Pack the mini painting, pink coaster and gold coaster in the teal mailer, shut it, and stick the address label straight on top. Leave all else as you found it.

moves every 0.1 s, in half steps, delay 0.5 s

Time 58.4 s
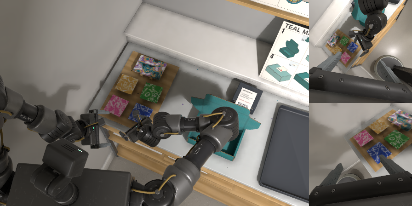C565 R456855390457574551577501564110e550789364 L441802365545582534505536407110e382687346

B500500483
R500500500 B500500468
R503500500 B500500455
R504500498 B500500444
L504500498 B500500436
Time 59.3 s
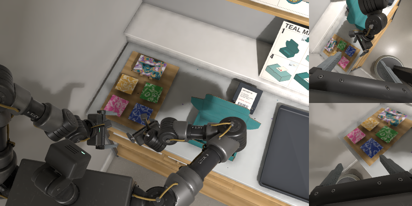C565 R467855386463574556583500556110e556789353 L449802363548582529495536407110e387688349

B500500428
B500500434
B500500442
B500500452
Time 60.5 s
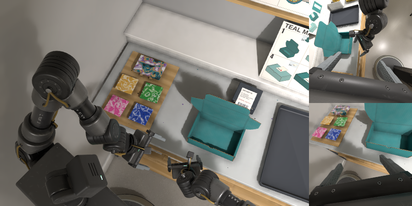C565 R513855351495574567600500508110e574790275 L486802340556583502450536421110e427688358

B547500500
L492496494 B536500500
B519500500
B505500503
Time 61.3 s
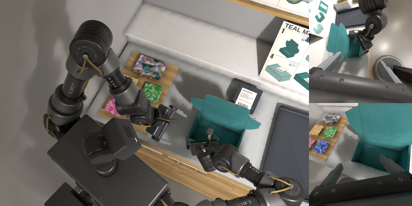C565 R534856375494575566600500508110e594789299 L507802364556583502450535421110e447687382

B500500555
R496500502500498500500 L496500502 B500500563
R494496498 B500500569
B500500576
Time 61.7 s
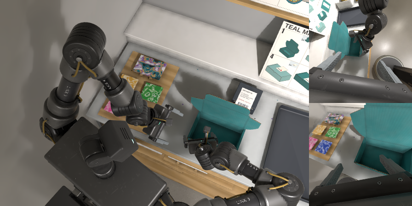C565 R528855379491574567599500514110e594789308 L502801366556582506455536418110e442687382

L499500502 B500500578
B500500579
B500500579
B500500579
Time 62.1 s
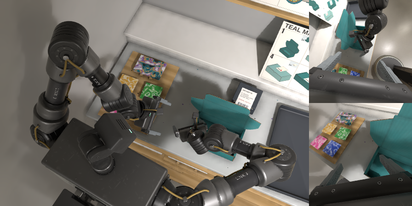C565 R513855394478574563595500532110e591790335 L490802377554582516471536412110e428688381

B500500575
B500500569
B500500562
B500500554
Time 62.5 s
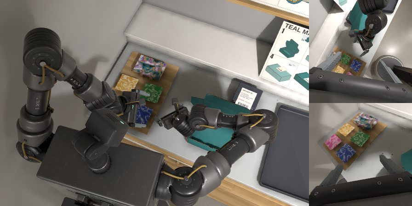C565 R490856408464574557585500553110e580790369 L472802386549583528492536407110e411688375

R503500500 L503500500 B500500545
B500500534
B500500524
B500500513
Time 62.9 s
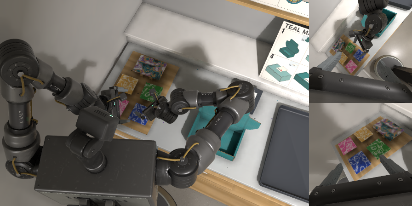C565 R467855415453574548572500570110e563789396 L454802390543582537511536407110e397688367

R503500500500502500500 L503500500
hold
L503500500
hold
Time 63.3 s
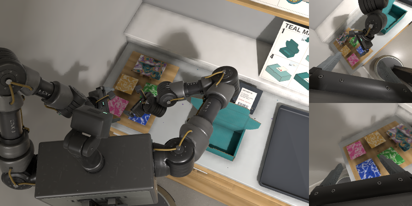C565 R455855417448574543564500577110e553790408 L444802390538582542522536409110e390688361

hold
R499500504
R505500528498496496500
R514500558494494492500
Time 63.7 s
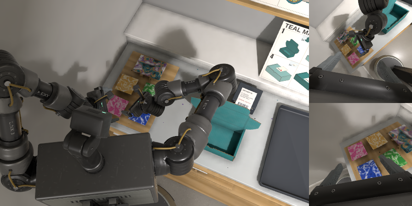C565 R455855418448574543564500577110e552789409 L444802390538582542522536409110e390688361

R520498589492492488500
R521498606492488485500
R523498613492488485500
R523498613492488485500e477460518
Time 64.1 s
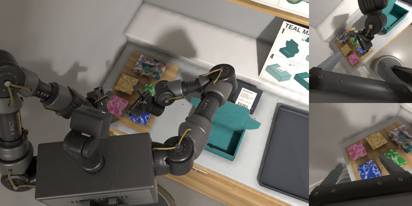C565 R455856418448574542563500577110e552789409 L444802390538582542522536409110e390688361

R523500613492488485500
R526504613490488484500
R530516611490488484500
R531526606490488484500
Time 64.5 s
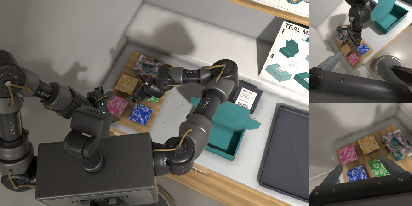C565 R459855436452581535558499582110e553783410 L444802390538582542522536409110e390688361

R536540600492488485500
R537546590492490485500
R533544569495492488500
R524536549498494490500
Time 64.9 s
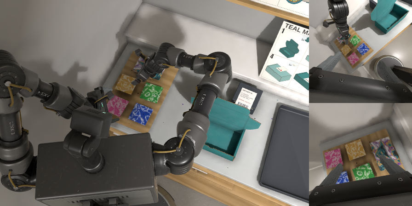C565 R464856460459587525550499586110e546776414 L444802390538582542522536409110e390688361

R515522526
R505508509500500497500
hold
hold
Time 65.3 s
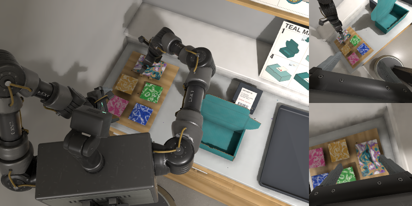C565 R471864479466593515542501591110e530777420 L444802390538582542522536409110e390688361

hold
R500528503
R502554504
R500570503
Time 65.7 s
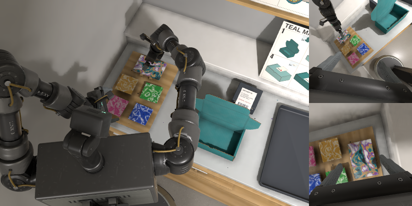C565 R473868484468594514541500591110e520779421 L444802390538582542522536409110e390688361

R500564503
R500558500
R502544501
R499524502
hold
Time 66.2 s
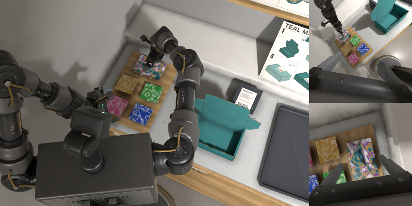C565 R474875484469594514541500591110e516785421 L444802390538582542522536409110e390688361

hold
hold
hold
R500500500500500500485
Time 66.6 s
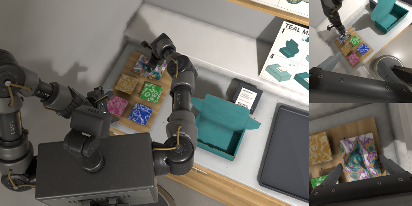C565 R474885485468594514541500591110e512791420 L444802390538583542522536409110e390688361

hold
hold
hold
R500496497
R500476497500500500491
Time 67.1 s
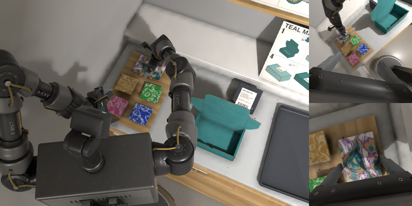C565 R474886485469594514541500591110e511792420 L444802390538582542522536409110e390688361

R500452497
R497430485
R491422464
R485436433
R480462408
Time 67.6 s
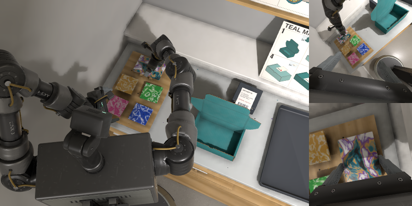C565 R474886485469594514541500591102e512792420 L444802390538582542522536409110e390688361

R477480393
R477490390
R474494390e543494486
R476496389
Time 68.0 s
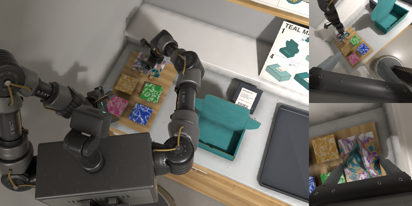C565 R473872480469594515541500591101e526780420 L444802390538582542522536409110e390688361

R480494387
R490494387
R504496389500500500500
R520498392
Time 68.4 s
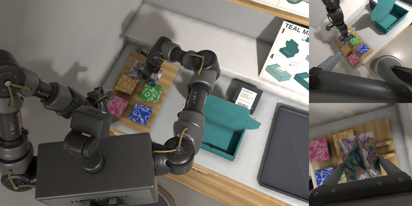C565 R469868462469594515541499591101e536779418 L444802390538582542522536409110e390688361

R542500397
R560500406e562498469
R579502420
R591502435
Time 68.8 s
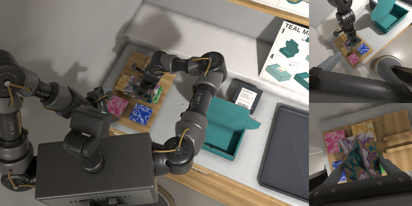C565 R465867436469594515541500591101e544779415 L444802390538582542522536409110e390688361

R598504448
R603504458
R606504460
R606504463
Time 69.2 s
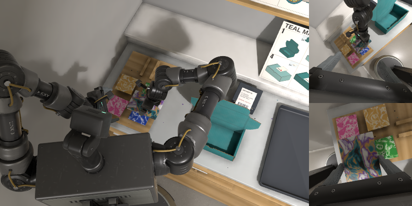C565 R474866416469594515541499591101e556780408 L444802390538582542522536409110e390688361

R605504465
R608504465498502499500
R608504465
R608504465
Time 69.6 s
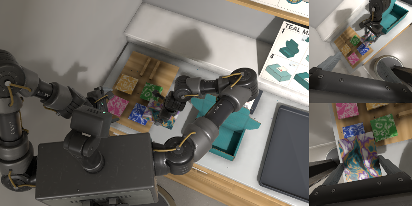C565 R495867406469594515541500591101e577780390 L444802390538582542522536409110e390688361

R608506465
R608504465
R603504466
R594504469
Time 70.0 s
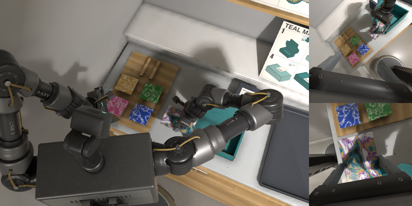C565 R516868398469594514542500591101e593778366 L444802390538582542522536409110e390688361

R577504473
R555502481e504496449 Le499500502
R529500490
hold
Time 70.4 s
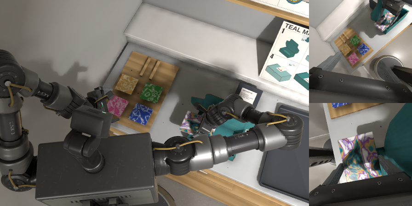C565 R536869392469594514542500591101e599775347 L444802390538582542522536409110e390688361

hold
hold
hold
hold
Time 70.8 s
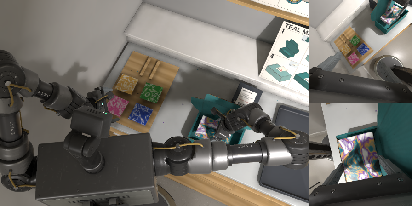C565 R552870386469594514542500591101e601772331 L444802390538582542522536409110e390688361

hold
hold
R500524500
R500550500
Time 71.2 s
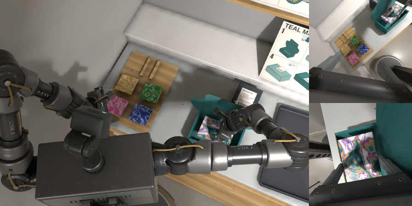C565 R553870386469594514542500591101e601772331 L444802390538582542522536409110e390688361

R501564498
R501560498
R501554498
R500550500
R500544500
R498536499
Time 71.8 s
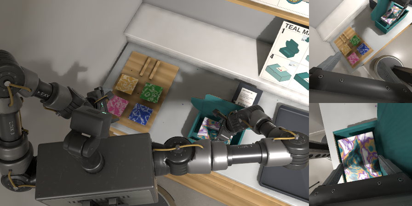C565 R553876386469594514542500591101e601773336 L444802390538582542522536409110e390688361

R498520499
R500508500
hold
hold
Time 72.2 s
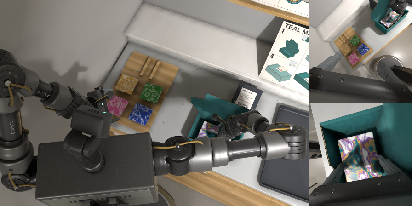C565 R553887386469594514542500591101e600776343 L444802390538582542522536409110e390688361

hold
R500500500500500500510
hold
hold
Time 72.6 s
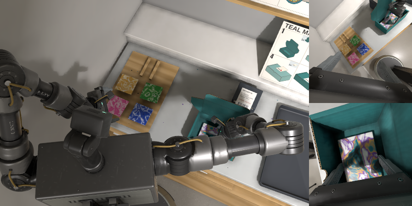C565 R553891386469594514542500591101e599777345 L444802390538583542522536409110e390688361

hold
hold
hold
R498484499
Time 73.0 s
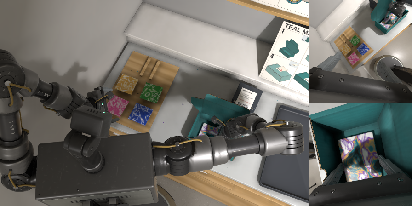C565 R553891386469594514542500591101e599777345 L444802390538582542522536409110e390688361

R500458500
R497432500
R492418501
R468422507502500501500
R436440517502500504500
R409460525502500504500
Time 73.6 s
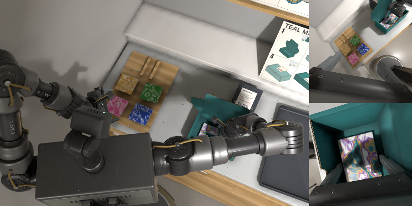C565 R553890386469594514542500591110e599777345 L444802390538583542522536409110e390688361

R396472531501500506500
R391476531502500507500
R392478533503500505500
R391482531503500505500e470514605
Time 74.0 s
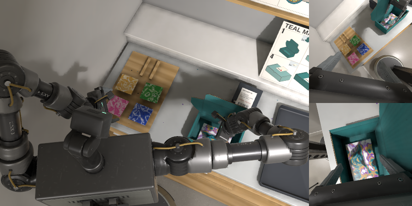C565 R549874387468594515542499591110e601773337 L444802390538582542522536409110e390688361

R392488535502502507500
R393494538502502507500
R391500540503500505500
R393502541505500507500
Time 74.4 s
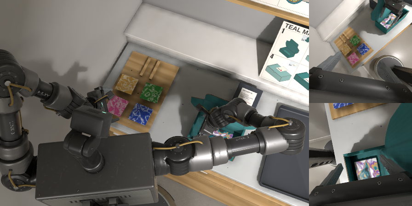C565 R531869392465592516542500591110e599775348 L444802390538583542522536409110e390688361

R394502540
R394502540502502507500e421516595
R394500540504502508500
R396500541
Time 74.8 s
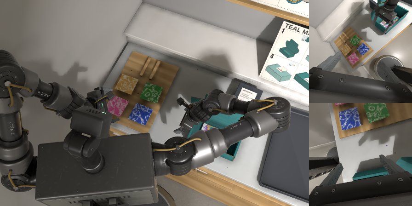C565 R506866400461590519543500590110e587780376 L444802390538582542522536409110e390688361

R394502540503500505500
R395500542505500507500
R394502540505502507500e407514555
R394500540503502505500
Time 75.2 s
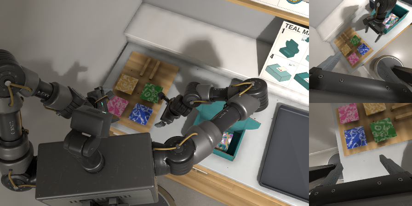C565 R487867408458589520544500590110e575783392 L444802390538583542522536409110e390688361

R396502538503500505500
R397502539503500505500
R401502537502502507500
R413500532502502507500
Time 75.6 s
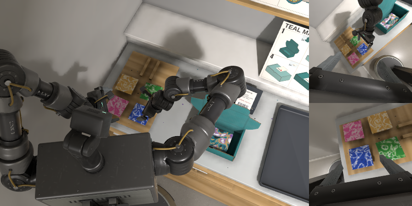C565 R463867417454586523544500590110e552788409 L444802390538583542522536409110e390688361

R433500525
R458500517503500503500
hold
R497500500
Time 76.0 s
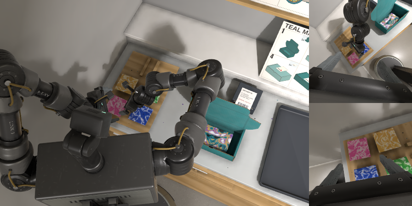C565 R445868424452584524545500589110e538790415 L444802390538582542522536409110e390688361

hold
hold
R500528500e498510499
R501554498e498530493
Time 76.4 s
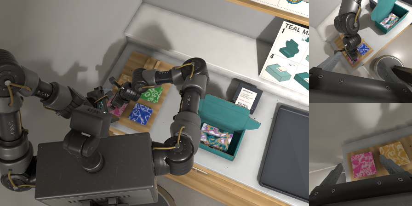C565 R430868430449582526545500589110e525792418 L444802390538582542522536409110e390688361

R501568498e497546487
R503564500
R503556500
R501544498
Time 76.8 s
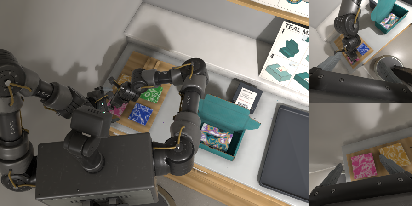C565 R430868430449582526545500589110e525792418 L444802390538582542522536409110e390688361

R500524500
R500510500
hold
hold
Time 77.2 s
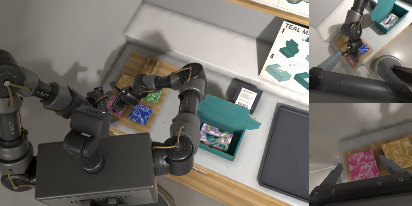C565 R430880430449582526545500589110e524800416 L444802390538582542522536409110e390688361

hold
R500500500500500500478
hold
hold
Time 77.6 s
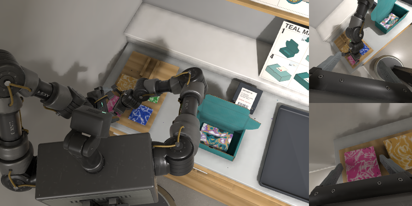C565 R430886430449582526545500589110e524804415 L444802390538582542522536409110e390688361

hold
hold
R500498500500500500492
R500486500
R500464500
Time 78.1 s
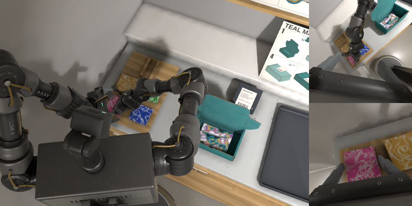C565 R430886430449582526545500589095e524804415 L444802390538582542522536409110e390688361

R508440496
R526422490
R553430479
R581458471500498500500
R602484465
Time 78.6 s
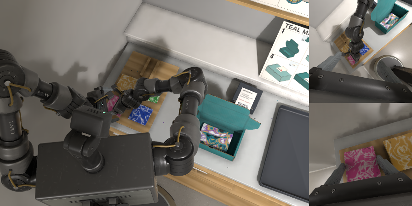C565 R430883430449582526545500589094e525802415 L444802390538582542522536409110e390688361

R609496463e608488457
R610500461
R607500462
R609500460498498499500
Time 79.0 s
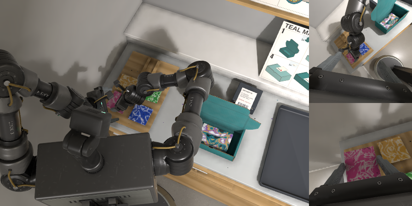C565 R440870426449582526545499589094e536794415 L444802390538582542522536409110e390688361

R609500460
R609500460500498500500
R609502460e592478405
R607500462
